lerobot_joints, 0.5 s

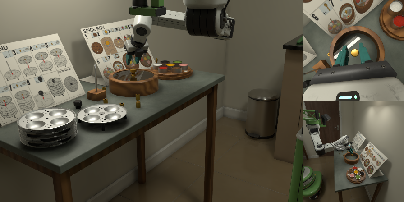R joints 80 76 -85 117 -134 85 64, 806 -210 134, 52 -31 -80, -51 -86 0, 34. Torso joints 423. Base. Camera -216 1054 546, 55 -76 -35, -81 -58 -2
{"j1.pos": 79.7, "j2.pos": 75.7, "j3.pos": -85.3, "j4.pos": 116.8, "j5.pos": -134.4, "j6.pos": 84.7, "j7.pos": 64.4, "grip.pos": 37, "t1.pos": 423.1, "forward.pos": 0.0, "left.pos": 0.0, "turn_left.pos": 0.0}

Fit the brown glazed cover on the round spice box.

{"j1.pos": 80.0, "j2.pos": 74.6, "j3.pos": -86.8, "j4.pos": 117.1, "j5.pos": -136.3, "j6.pos": 84.2, "j7.pos": 65.2, "grip.pos": 54, "t1.pos": 423.1, "forward.pos": 0.0, "left.pos": 0.0, "turn_left.pos": 0.0}
